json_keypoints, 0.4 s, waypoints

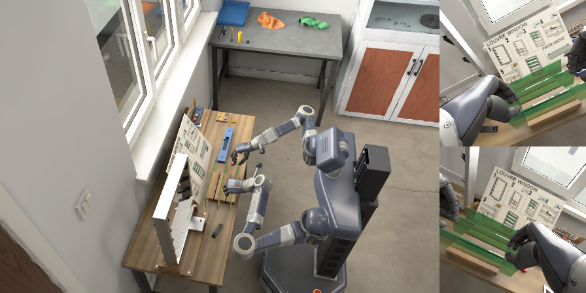R 464 -196 149, 20 26 -94, 98 -1 20, 11, tips 15 34 124, 21 60 126, 4 60 125, -13 60 122, -27 62 109. L 465 -24 148, 19 -25 -95, -98 -1 -20, 11, tips 15 -34 125, 21 -60 126, 4 -59 125, -12 -61 122, -28 -62 109. Base. Camera 309 996 1617, 14 -65 -74, -98 -20 -1
{"right": {"points": [440.4, -227.2, 262.6, 448.8, -195.5, 146.1, 479.1, -195.8, 152.3], "thumb": [14.9, 33.9, 124.1], "index": [21.3, 59.8, 125.8], "middle": [3.6, 59.7, 125.4], "ring": [-13.1, 60.4, 122.0], "little": [-27.4, 62.2, 109.0]}, "left": {"points": [441.9, 6.6, 262.3, 450.0, -23.8, 145.4, 480.3, -23.4, 151.5], "thumb": [15.1, -33.6, 124.5], "index": [21.3, -59.6, 125.6], "middle": [4.0, -59.3, 125.3], "ring": [-12.1, -60.5, 122.0], "little": [-27.7, -62.0, 109.5]}, "base": [0.0, 0.0, 0.000]}

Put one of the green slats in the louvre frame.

{"right": {"points": [442.5, -227.9, 219.8, 449.3, -196.4, 103.2, 480.1, -196.7, 109.1], "middle": [3.6, 59.9, 125.0], "ring": [-13.7, 61.1, 122.1], "little": [-27.5, 61.7, 108.9]}, "left": {"points": [444.5, 6.9, 219.9, 450.7, -24.6, 103.2, 481.4, -24.7, 109.1], "thumb": [15.1, -33.7, 124.5], "ring": [-12.1, -60.4, 121.9], "little": [-27.9, -62.8, 109.0]}}
